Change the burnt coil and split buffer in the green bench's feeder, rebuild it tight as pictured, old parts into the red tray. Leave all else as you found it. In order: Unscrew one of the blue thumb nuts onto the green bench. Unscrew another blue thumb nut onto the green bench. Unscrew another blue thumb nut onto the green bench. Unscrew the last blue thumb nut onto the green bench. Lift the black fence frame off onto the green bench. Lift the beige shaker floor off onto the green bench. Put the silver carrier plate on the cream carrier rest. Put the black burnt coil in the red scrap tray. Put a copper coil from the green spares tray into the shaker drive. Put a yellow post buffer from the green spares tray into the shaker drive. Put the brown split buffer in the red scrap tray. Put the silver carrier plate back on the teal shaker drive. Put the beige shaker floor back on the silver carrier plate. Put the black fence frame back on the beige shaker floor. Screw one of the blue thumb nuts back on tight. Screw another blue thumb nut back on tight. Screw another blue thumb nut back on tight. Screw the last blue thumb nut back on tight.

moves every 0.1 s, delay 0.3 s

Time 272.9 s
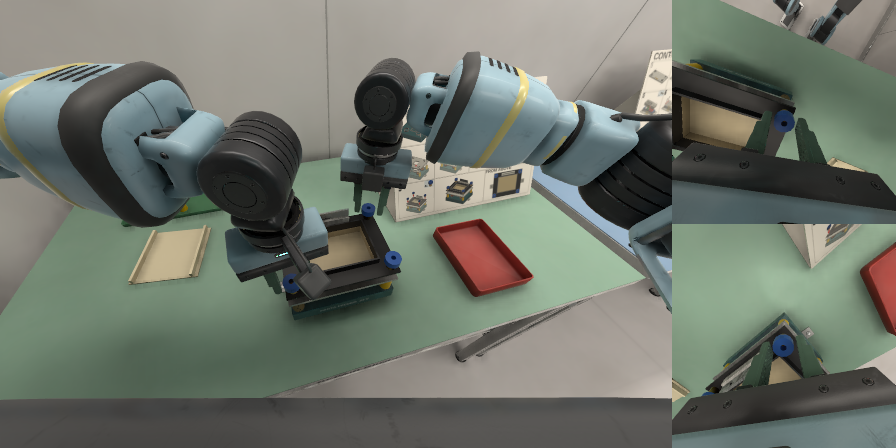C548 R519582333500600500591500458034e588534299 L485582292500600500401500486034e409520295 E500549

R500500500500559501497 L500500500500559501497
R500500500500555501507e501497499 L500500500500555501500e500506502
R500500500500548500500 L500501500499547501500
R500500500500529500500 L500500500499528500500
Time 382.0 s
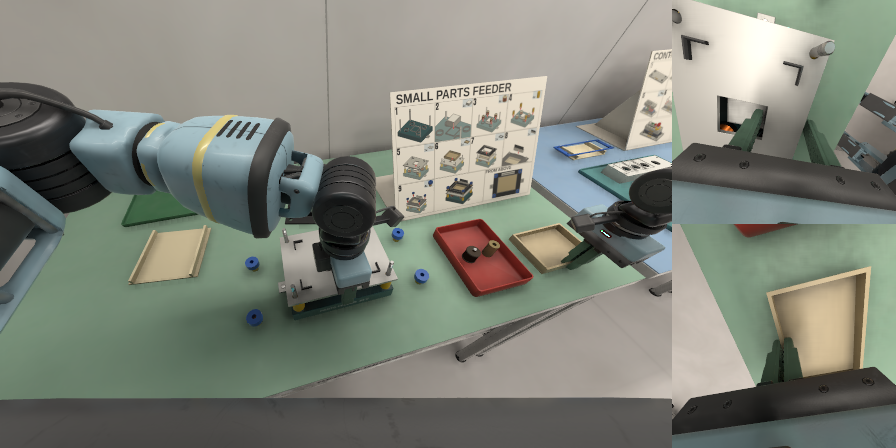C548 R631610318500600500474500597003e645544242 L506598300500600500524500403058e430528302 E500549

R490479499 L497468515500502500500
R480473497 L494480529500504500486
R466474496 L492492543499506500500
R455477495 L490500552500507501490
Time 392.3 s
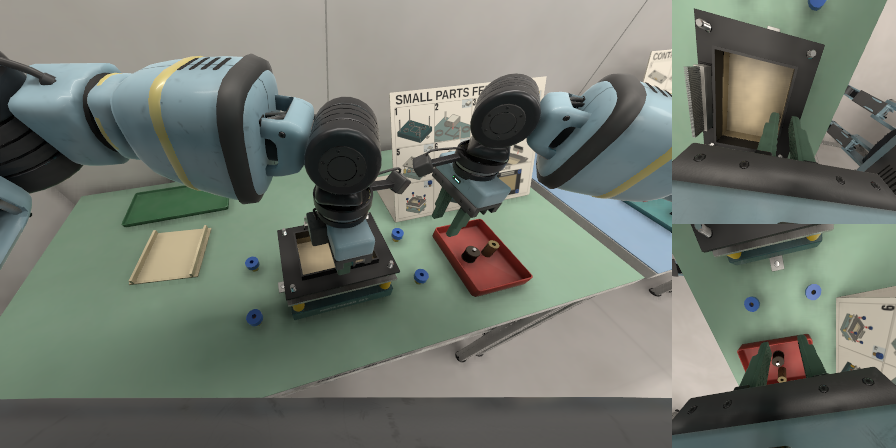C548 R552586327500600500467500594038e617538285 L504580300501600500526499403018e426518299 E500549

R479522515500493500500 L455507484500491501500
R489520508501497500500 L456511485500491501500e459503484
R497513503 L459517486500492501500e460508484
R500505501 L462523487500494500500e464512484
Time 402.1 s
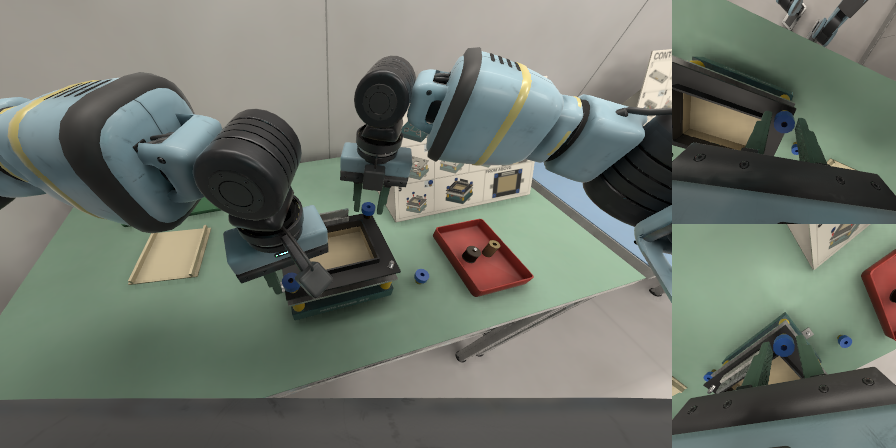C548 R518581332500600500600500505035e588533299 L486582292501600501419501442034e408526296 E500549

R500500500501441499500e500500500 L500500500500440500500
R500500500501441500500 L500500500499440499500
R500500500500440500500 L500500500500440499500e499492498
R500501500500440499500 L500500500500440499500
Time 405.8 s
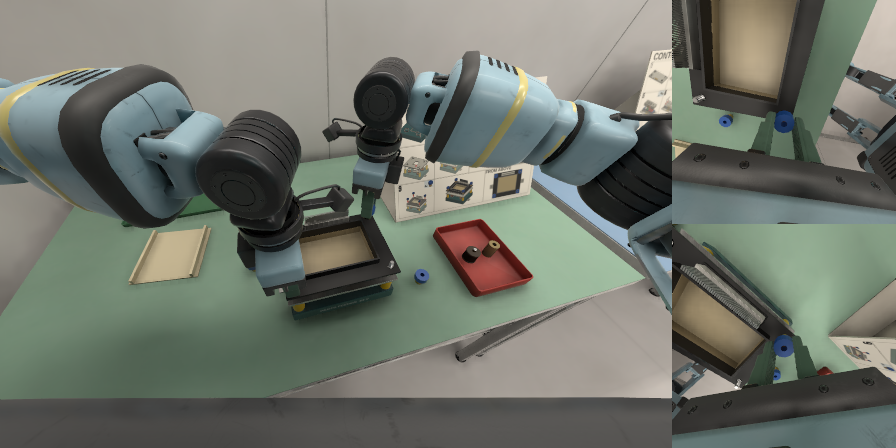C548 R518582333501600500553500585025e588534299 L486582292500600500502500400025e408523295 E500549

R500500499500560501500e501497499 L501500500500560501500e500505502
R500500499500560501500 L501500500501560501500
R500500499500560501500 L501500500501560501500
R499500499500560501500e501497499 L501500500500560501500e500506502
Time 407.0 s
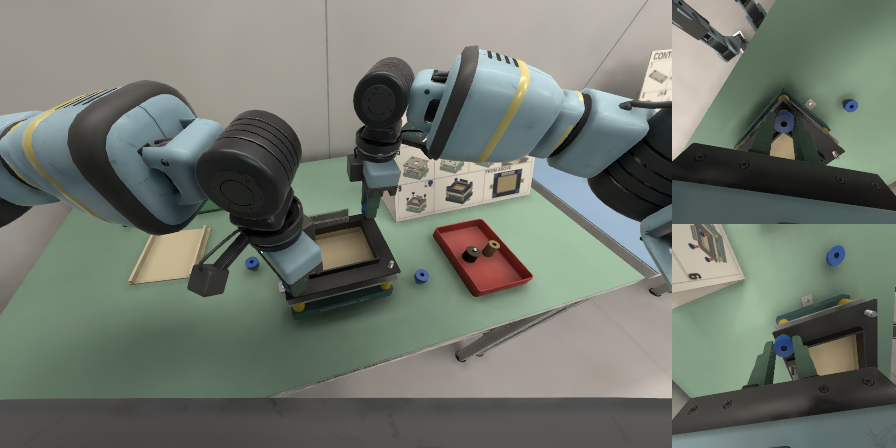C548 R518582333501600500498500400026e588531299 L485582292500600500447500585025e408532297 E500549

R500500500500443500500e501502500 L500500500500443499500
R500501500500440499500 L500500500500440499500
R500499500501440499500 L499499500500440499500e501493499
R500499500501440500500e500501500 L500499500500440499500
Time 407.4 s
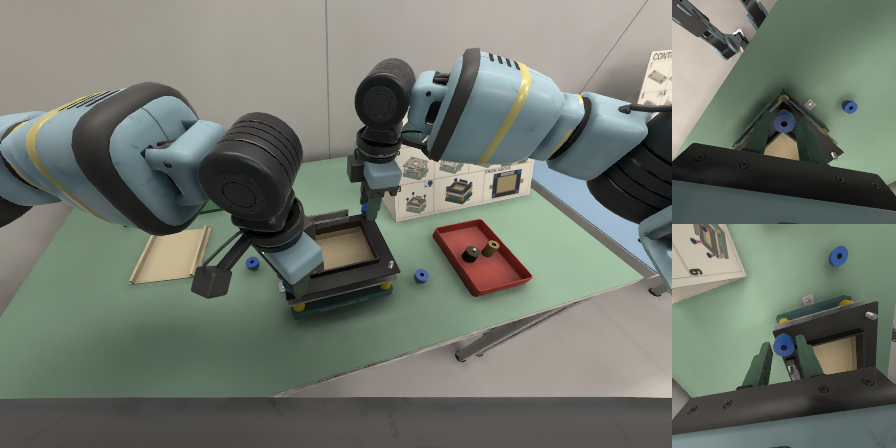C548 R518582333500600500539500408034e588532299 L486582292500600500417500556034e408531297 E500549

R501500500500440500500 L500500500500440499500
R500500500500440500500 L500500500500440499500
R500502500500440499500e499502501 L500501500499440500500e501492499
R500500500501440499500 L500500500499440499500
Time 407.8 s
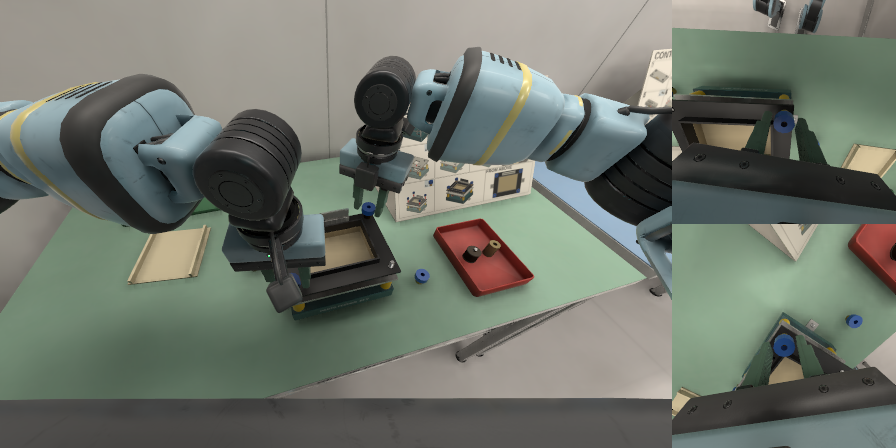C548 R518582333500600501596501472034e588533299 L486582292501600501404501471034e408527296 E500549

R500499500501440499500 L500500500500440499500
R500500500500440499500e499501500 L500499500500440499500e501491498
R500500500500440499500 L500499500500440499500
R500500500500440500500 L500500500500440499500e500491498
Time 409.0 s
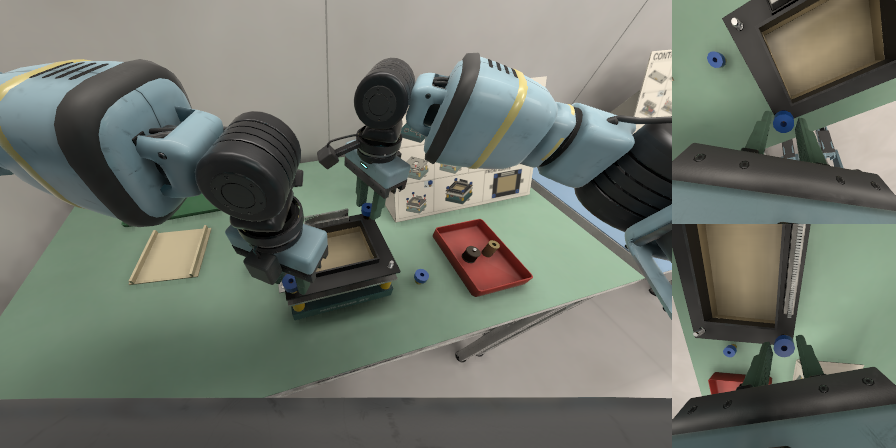C548 R518582333500600500427500569034e588536299 L486582292501600500598499482034e409516293 E500549

R500499500500441500497 L500499500500441499497e502487496
R500500500500445500507 L500500500500445499500
R500500500501453500500 L500500500500453499500
R500500500500471500500 L500500500500471500500
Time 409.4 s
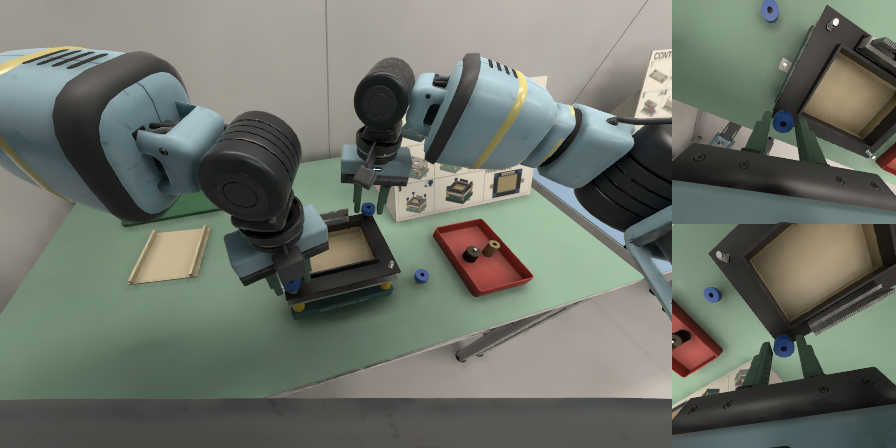C548 R518582332500600500401500487034e588536299 L486582292500600500576500565033e410511292 E500549

R500500500
hold
hold
hold
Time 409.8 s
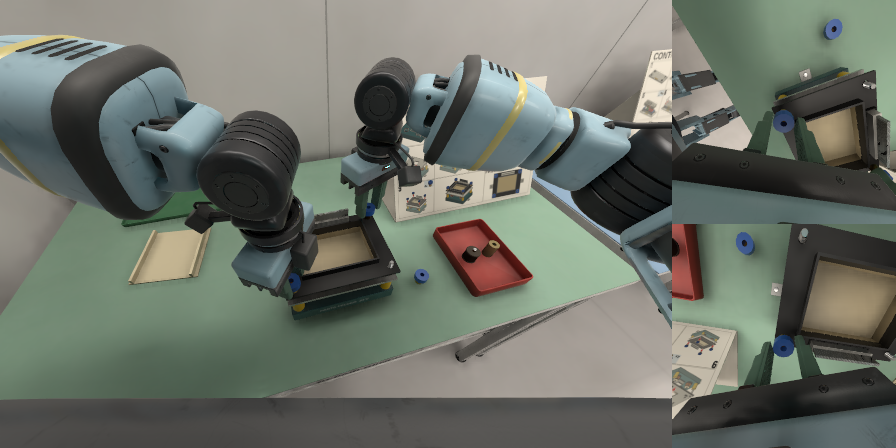C548 R518582333500600500423500436031e588537299 L486582292500600500530500595031e410509291 E500549

hold
R500500500500520500483e500496500 L500500500500520500483
R500500500500540500500 L500500500500540500500
R500500500500552500500 L500500500500552500500e497508502
R500500500500557501500 L500500501500557501500
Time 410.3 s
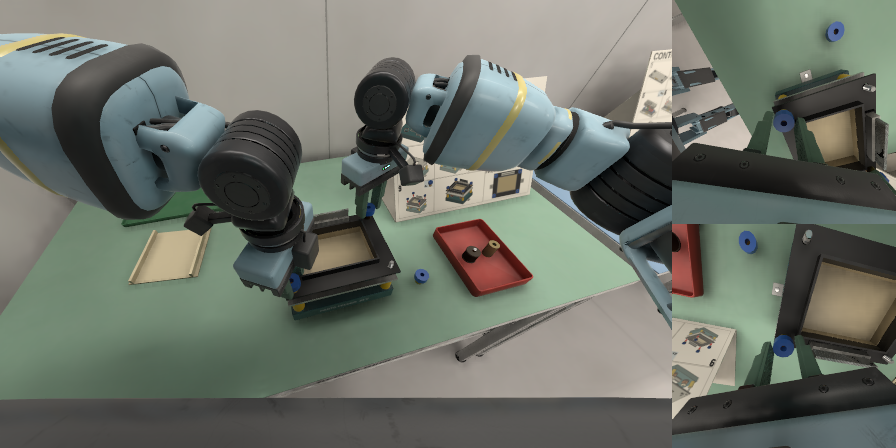C548 R518582332500600500416500445029e588536299 L486582292500600500540500591028e410509291 E500549

R500500500500559501500e500497500 L500500501500559501500
R500500500500560501500 L500500501500560501500
R500500500500560500500 L500500500500560501500
R500500500500560501500e500498500 L501500500500560501500e499509502
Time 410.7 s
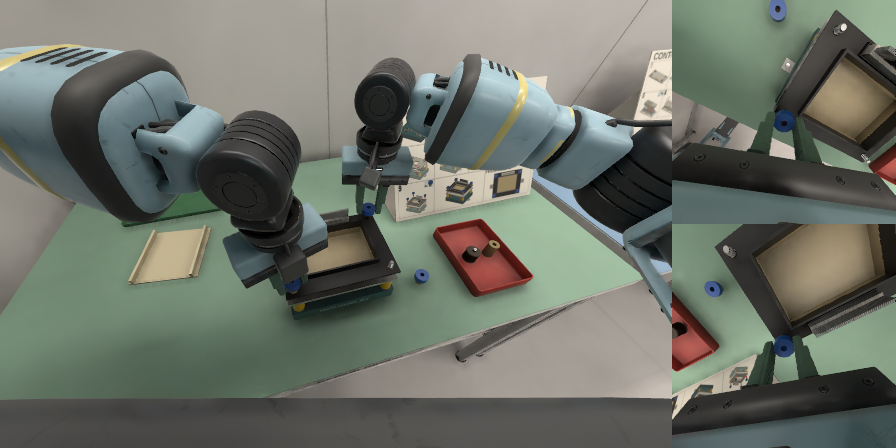C548 R518582333500600500403500523026e588536299 L486582292500600500594500533026e409514293 E500549

R500500500500560501500 L501500500500560501500
R500500500500560501500 L501500500501560501500
R500500500500560500500e500497500 L501500500501560501500e500509501
R500500500500560501500 L501500500501560501500
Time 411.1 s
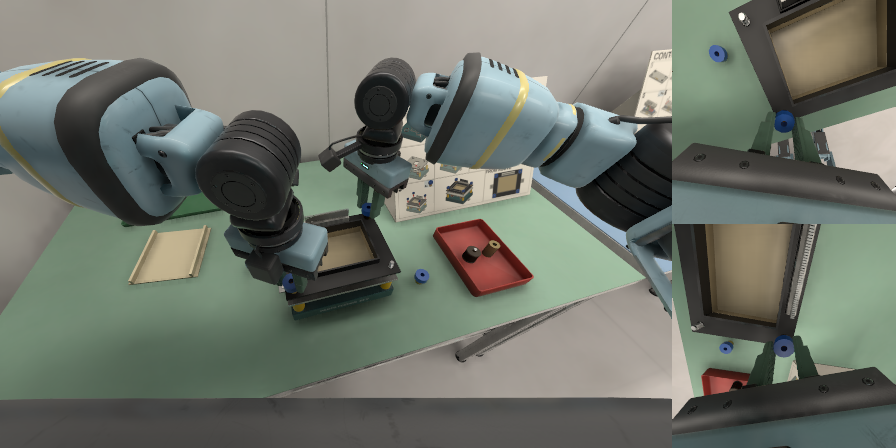C548 R518582333500600500457500590026e588535299 L486582292500600500585500448025e409519294 E500549

R500500500500560501500 L501500500500560501500e501506502
R500500500499560501500 L501500500500560501500
R500500499499560501500e499495500 L501501500501560501500
R500500499499560501500 L501501500500560500500
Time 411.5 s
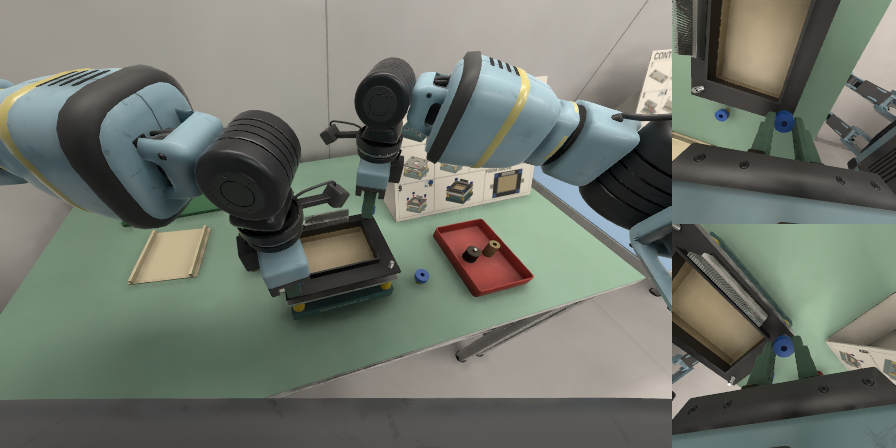C548 R518582333500600501543499590026e588534299 L485582292500600500513500401025e408522295 E500549

R500500499499560501500 L501501500500560501500e500507502
R500500500500560500500 L501501500500560501500
R500500500500560501500e500497500 L501501500500560501500e501506501
R500500500500560501500 L501501500500560501500
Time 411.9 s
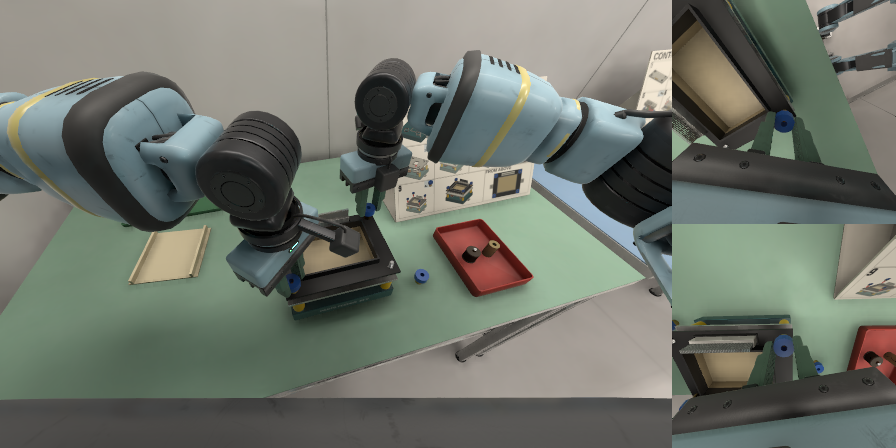C548 R518582332500600500597500524025e588533299 L485582292500600500431500427025e408526296 E500549

R500500500500560501500 L501501500500560501500
R500500500500560501500e500497500 L501501500500560501500e501505501
R500500500500560501500 L501501500500560501500
R500500500500559501500 L500500500501559501500
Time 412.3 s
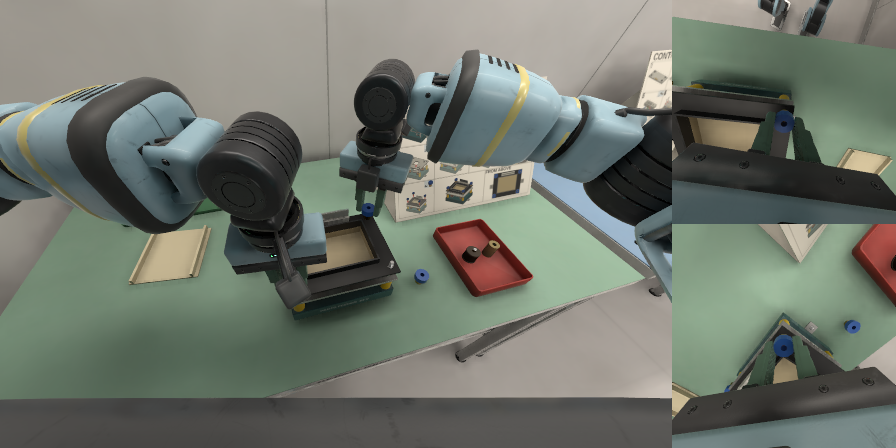C548 R518582333500600500580500440025e588533299 L486582292500600500400500507025e408530296 E500549

R500500500500555501500e502496499 L500500500501555501500
R500500500500544501515 L500500500501545501515
R500500500500509501509 L500500500500510500509e501499500
R500500500500472500500 L501501499500472500500
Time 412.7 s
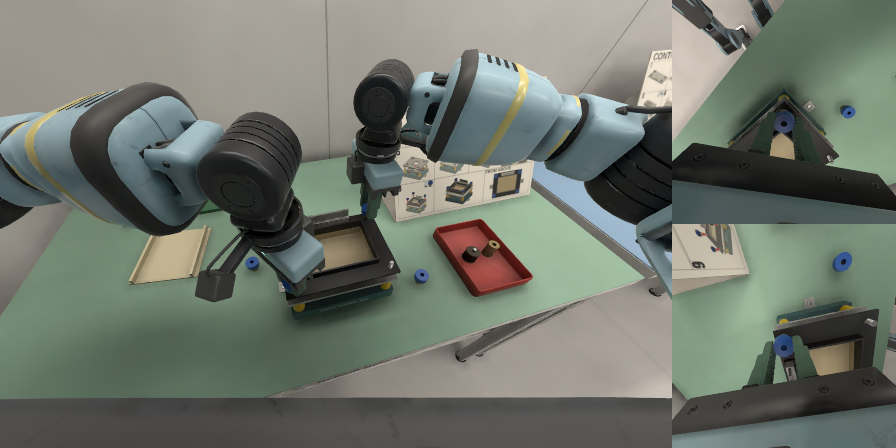C548 R518582333500600500506500400025e588531299 L485582292501600500440501580025e408532296 E500549

R500500500500451500500 L500500500500450500500
R500500500501443500500e500502500 L500500500500443500500e500493500
R500500500501440499500 L500500500500440499500
R500499500500440499500 L500500500500440499500e500491498
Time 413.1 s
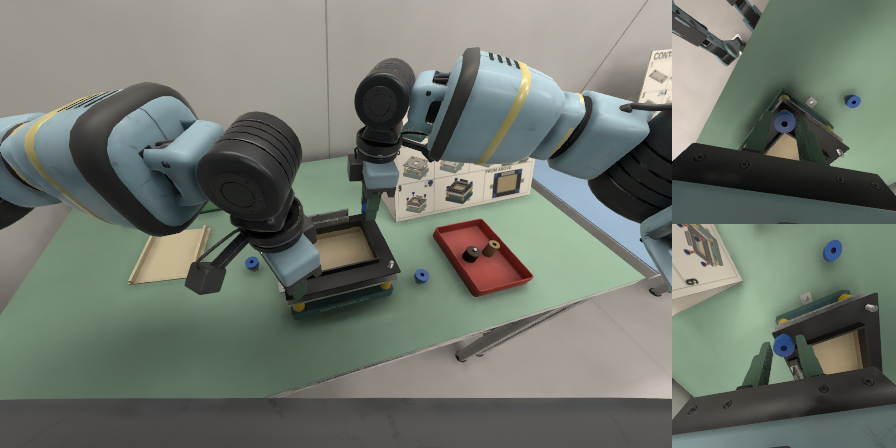C548 R518582332500600500529500404034e588532299 L486582292500600500424500565034e408531297 E500549

R500500500500440499500 L500500500500440499500
R500500500500440500500 L500499501500440500500
R500502500500440500500e501503500 L500501500500440500500e500492500
R500499500500440500500 L500500500500440499500
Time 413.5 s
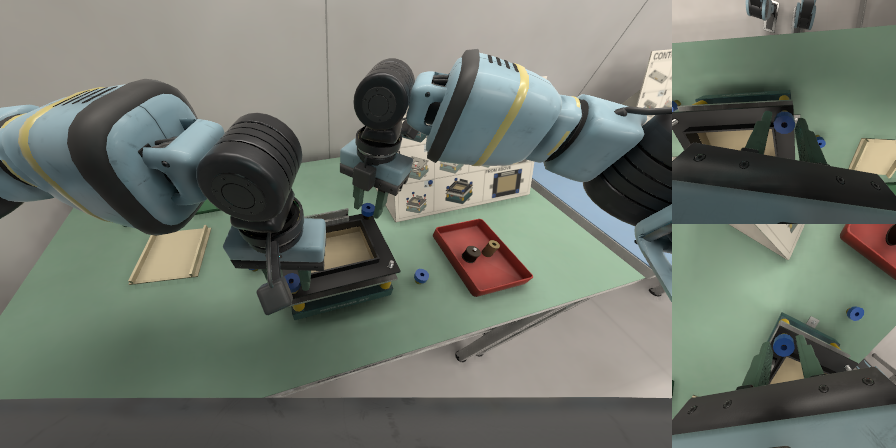C548 R518582333500600501592500462034e588533299 L486582293501600500402501482034e408528296 E500549

R500499500500440499500 L500500499500440499500
R500500500501440499500e500501500 L500500500500440499500e500492498
R500501500501441500500 L500500500500441499500
R501500500500441500500 L500499500500440499500e500491498
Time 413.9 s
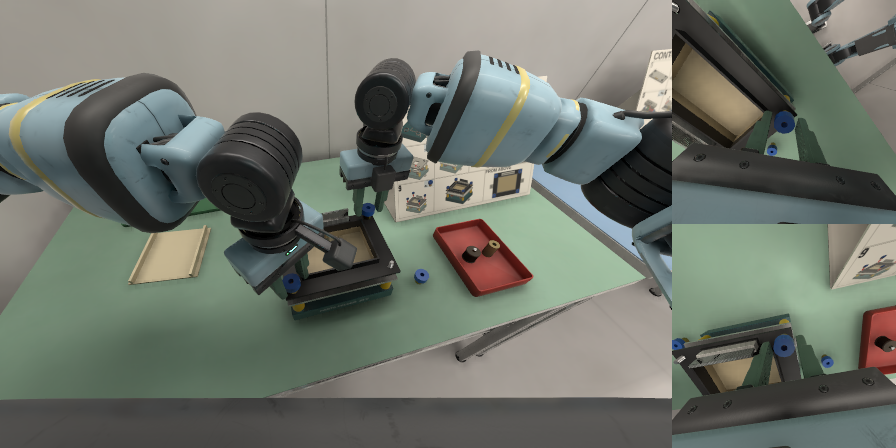C548 R518582333500600500588500548034e588534299 L486582292500600500452501412034e408525296 E500549

R500500500500440499500 L500500500499440499500
R500500500500440499500e499500500 L500500500500440499500e501490499
R500500500500440499500 L500500500500440499500
R500500500501440500500 L500500500500440499500e502488497
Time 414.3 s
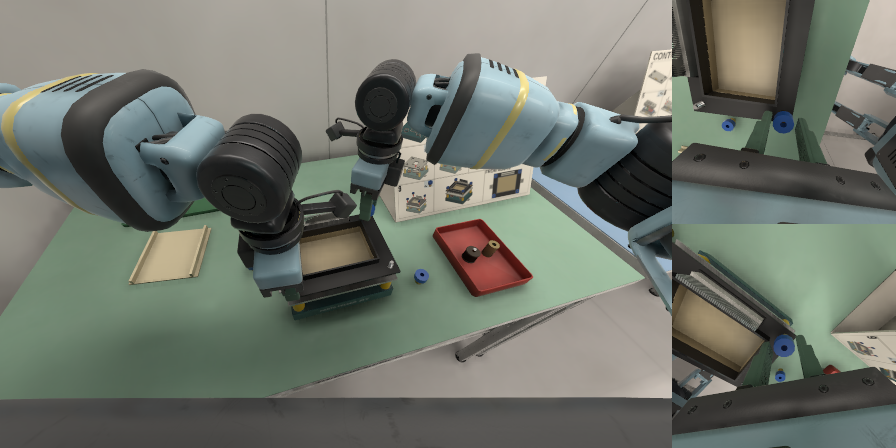C548 R518582333500600500518500598034e588535299 L486582292500600500538500407034e408522295 E500549

R500501500500440500500 L500500500499440499500
R500500500500440500500e500500500 L500499500500440499500
R500499500500440500500 L500500500500441499500
R500499500501440500500 L500500500500441499500
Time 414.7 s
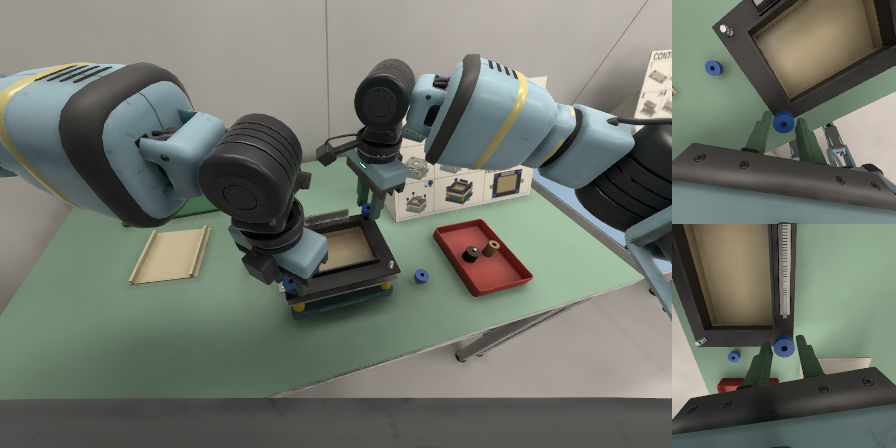C548 R518582332500600500435500576034e588536299 L486582292500600500596500471034e409517294 E500549

R500501500501440499500e500501500 L500500500500440499500e501489497
R500500500501441499497 L500500500500441499497
R500500500500445500507 L500500500500445499507e502488496
R500500500500453500500 L500500500500452499500
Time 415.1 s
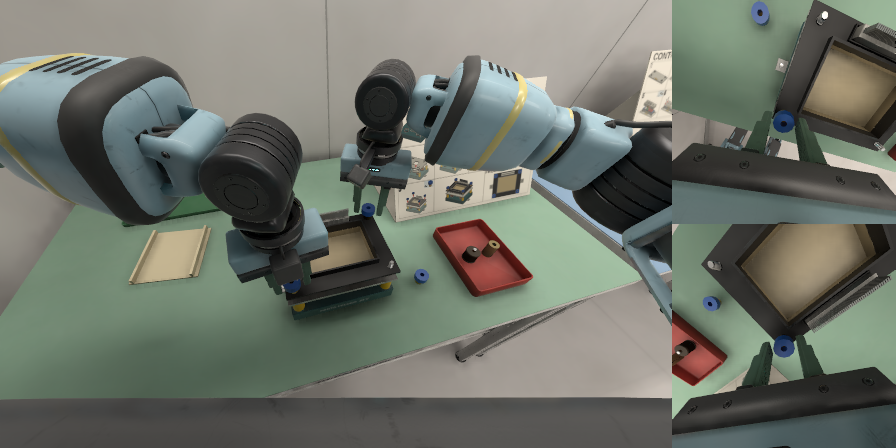C548 R518582333500600500400500498034e588536299 L486582292500600500583500556034e409513293 E500549

R500500500500472500500e500498500 L500499500500471499500
R500500500500490500500
R500500500500498500500 L500500500500499500500
hold
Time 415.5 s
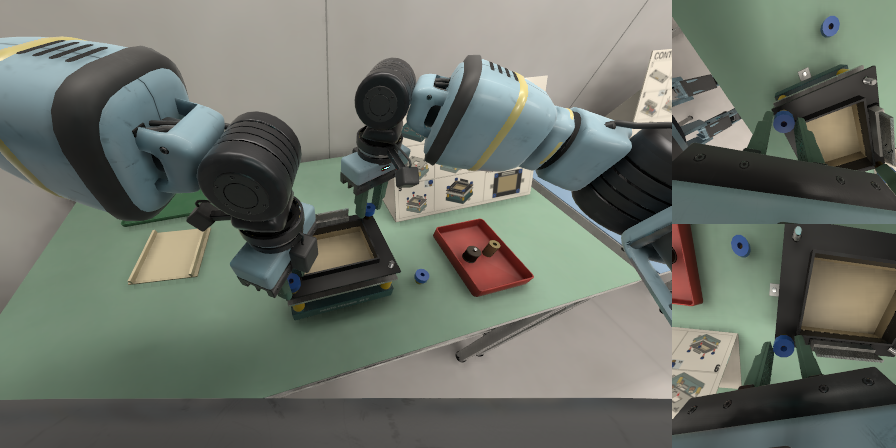C548 R518582332500600500422500437031e588536299 L486582292500600500531500595031e410509291 E500549

hold
L500500500
hold
hold
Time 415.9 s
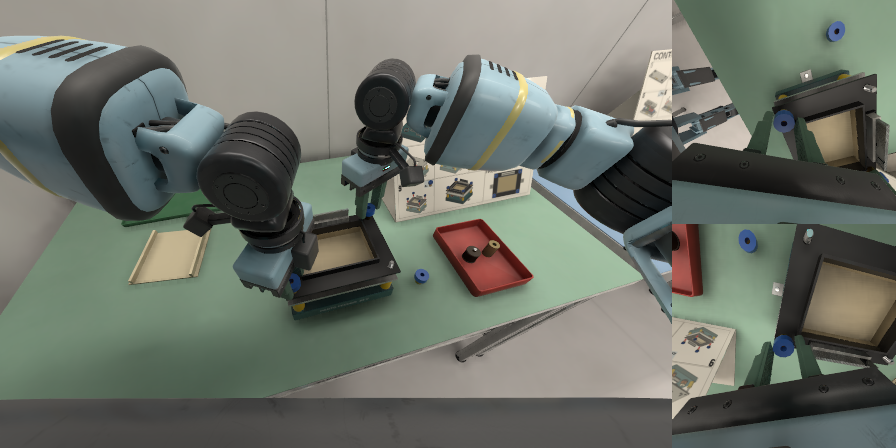C548 R518582332500600500423500436031e588536299 L486582292500600500530500595031e410509291 E500549

R500500500500520500483 L500500500500520500483
R500500500500541500500 L500500500500540501500
R500500500500552500500e500499500 L500501500500552501500e498509503
R500500500500557501500 L500501500500557501500
R500500500499559501500e500498500 L500501501500559501500
R500500500499560501500 L500500501500560501500
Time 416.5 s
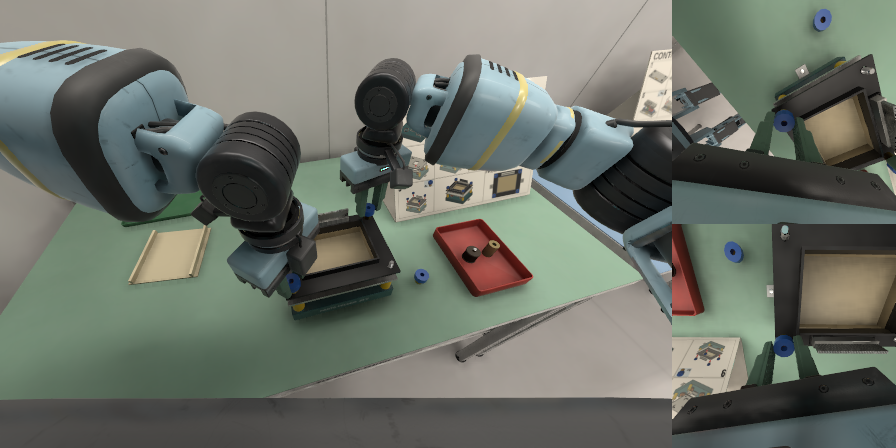C548 R518582333500600501405500470027e588536299 L486582292500600500564499577027e409512292 E500549

R500500500500560501500 L500500501500560501500e499508502
R500500500500560500500 L500500501500560501500
R500500500500560501500e500497500 L501500501500560501500
R500500500500560501500 L501500501501560501500
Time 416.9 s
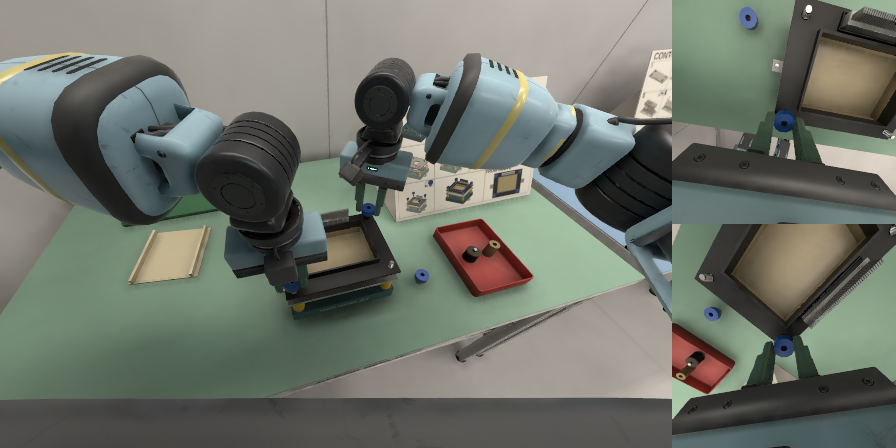C548 R518582333500600500416500554026e588536299 L486582292501600500600499500026e408517293 E500549

R500500500500560501500 L501501501501559501500
R500500500500560500500e500497500 L501501501501560501500e501508501
R500500500500560500500 L501501500501560501500
R500500500500560501500 L501501500501560501500
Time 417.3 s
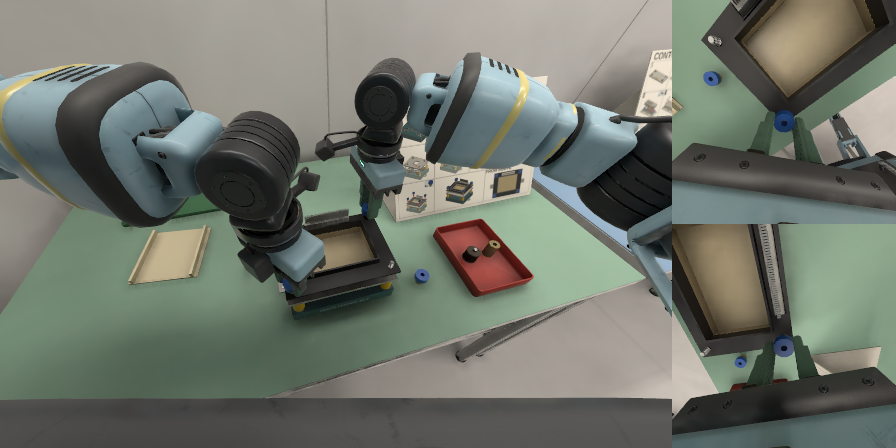C548 R518582333500600500489500599026e588535299 L485582292501600499563499422026e408521295 E500549

R500500499500560501500e500496500 L501501500501560500500e501507501
R500500499500560501500 L501501500500560500500
R500500499499560501500 L501501500500560500500
R500500499499560501500e500499500 L501501500501560501500e501507502
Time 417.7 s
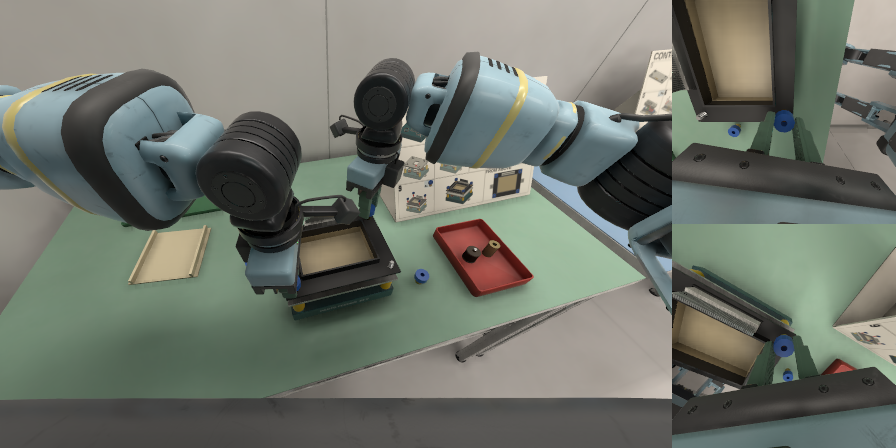C548 R518582333500600501570499571026e588534299 L485582292500600500480500402026e408524295 E500549

R500500499499560501500 L501501499501560501500
R500500499500560501500 L501501499500560501500
R500500499500560501500e501497499 L501501499499560501500e501507502
R499500499500560501500 L501501499500560501500
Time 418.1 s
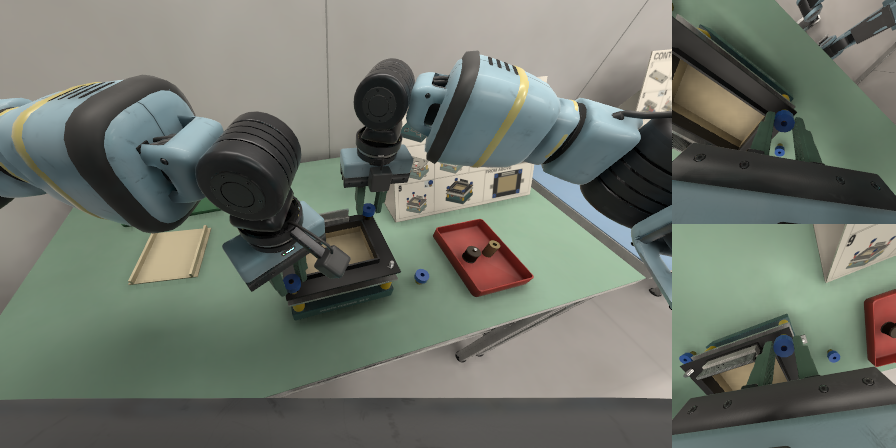C548 R518582333501600501600499490026e588533299 L485582292500600501411501454026e408528296 E500549

R499500499500560501500 L501501499500560501500e500504501
R499500499500559501500 L500501499500559501500
R499500500500555501500e501495499 L500501499500555501500
R499500500501544501515 L500501499500545501515
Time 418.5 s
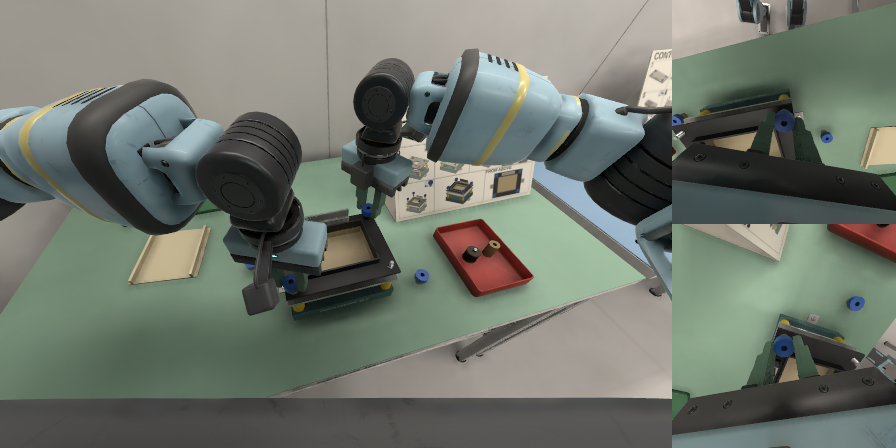C548 R518582333501600500555500417026e588532299 L486582292501600500408500540026e408530296 E500549

R499500500501509501508 L500500499500510500508
R500500500500472500500 L500500500501472500500
R501500500500450500500 L500500500500450500500e499491499
R500500500500443500500 L500500500500443499500
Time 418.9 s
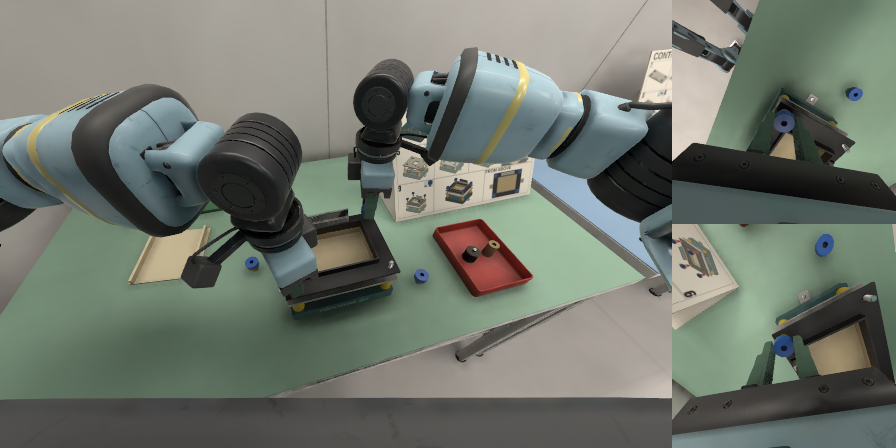C548 R518582333500600500490500401038e588531299 L486583292500600500455500589040e408533297 E500549

R500500500500441500500e500501500 L500499501500440499500
R500500500500440499500 L500500500500440499500
R500500500501440499500 L500500500500440499500
R500501500500440500500e501503500 L500500500500440500500e500492499
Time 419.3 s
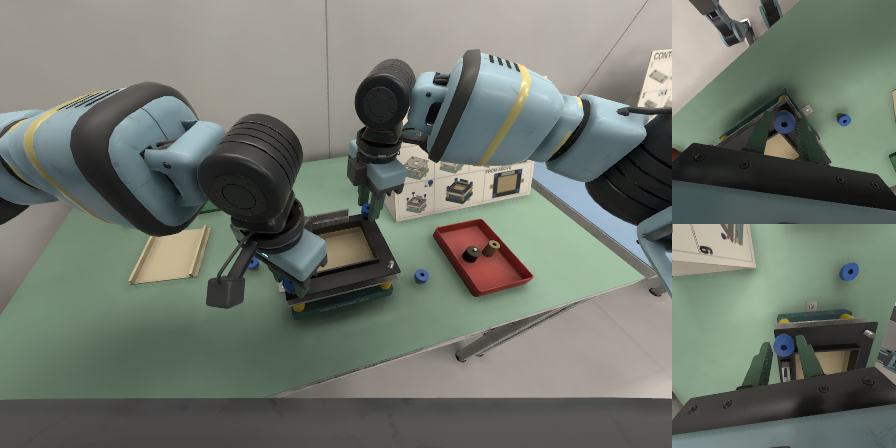C548 R518582333500600500558500419034e588532299 L486582292501600500407500537034e408530296 E500549

R500500500500440500500 L500500500500440500500
R501500500500440500500 L500500500500440499500
R500501500500440499500e500501500 L500500500500440499500e499492498
R500500500501440499500 L500500500500440499500
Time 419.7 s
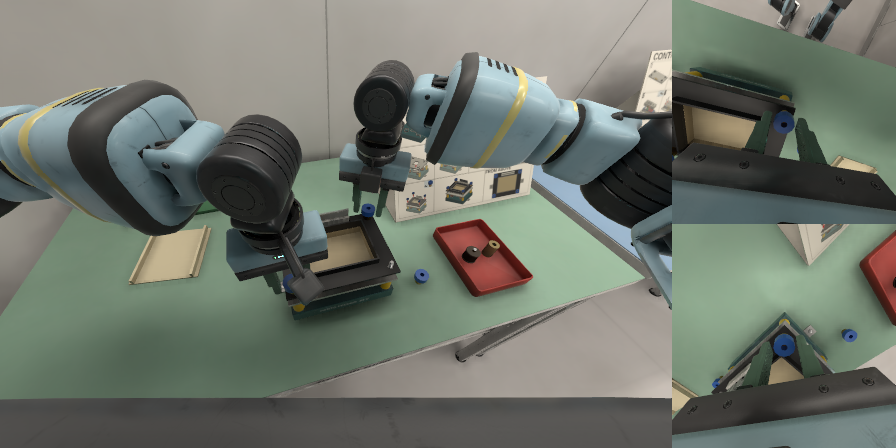C548 R518583333500600500600500494034e588534299 L486583292500600500413500451034e408527296 E500549

R500499500501440500500 L500500500500440499500e499490498
R500500500500440500500 L500500500499440499500
R500500500500440499500e500500500 L500500500499440499500
R500501500500441499500 L500500500500441499500
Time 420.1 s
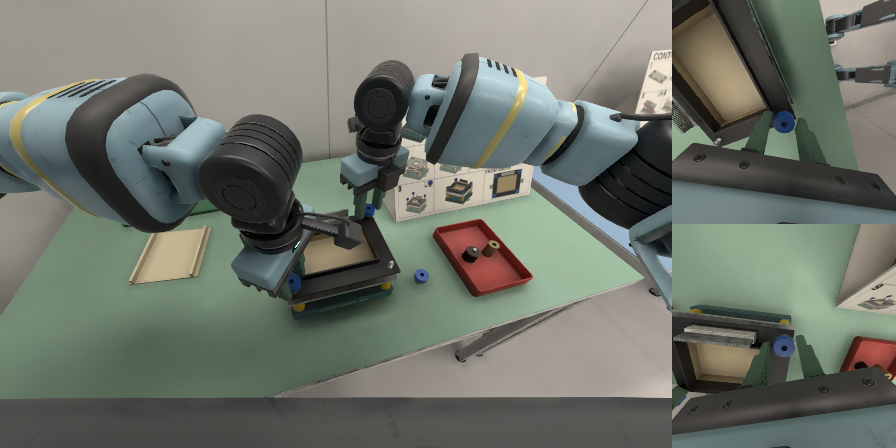C548 R518583333500600501567500574034e588535299 L486583292500600501483501401034e408524295 E500549

R500500500500440500500 L500500500500441499500e501488498
R500500500500440500500 L500500500500440499500
R500500500501440500500e500500500 L500499500500440499500
R500500500501440500500 L500499500500440499500
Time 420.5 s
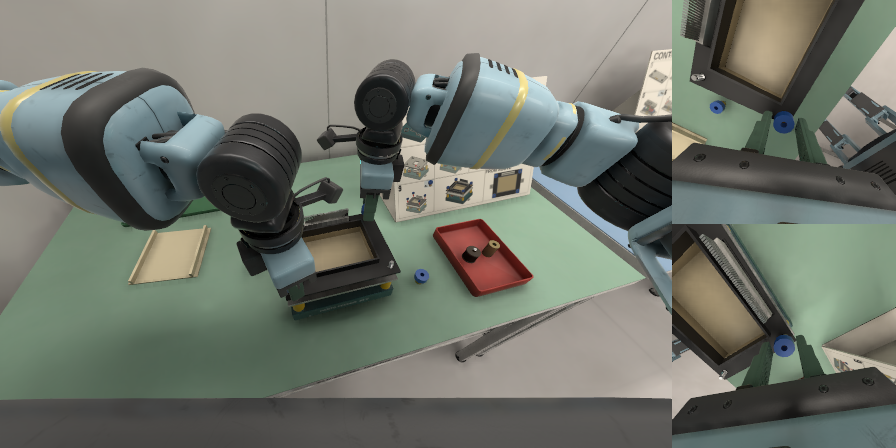C548 R518582332500600500485500599034e588535299 L486582292501600500566500425034e408520294 E500549

R500500500501440499500 L500500500499440499500
R500501500500440499500e499501500 L500501500499440499500e502490497
R500499500500440500500 L500500500500440499500
R500499500500441500497 L500500500500441499497
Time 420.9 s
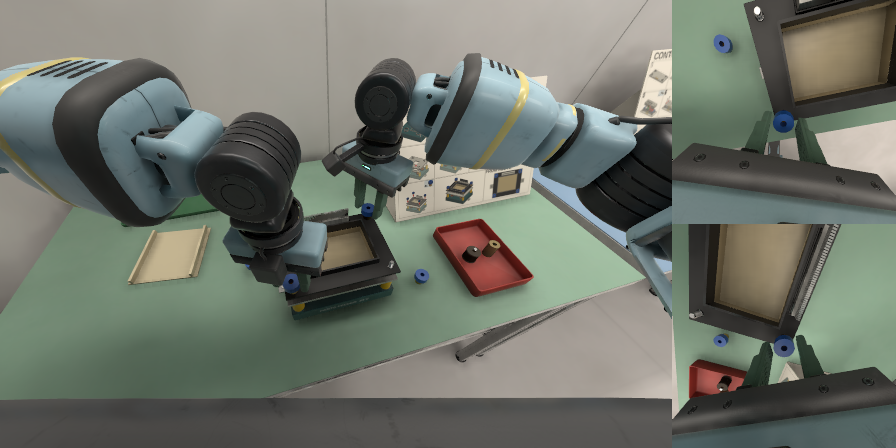C548 R518582332500600500414499551034e588536299 L485582292500600500600500504034e409516293 E500549

R500501500500445500500e500500500 L500500500500445499507e502490497
R500500500501453500500 L500500500500453499500
R500500500501472500500 L500499500500471500500
R500500500500490500500
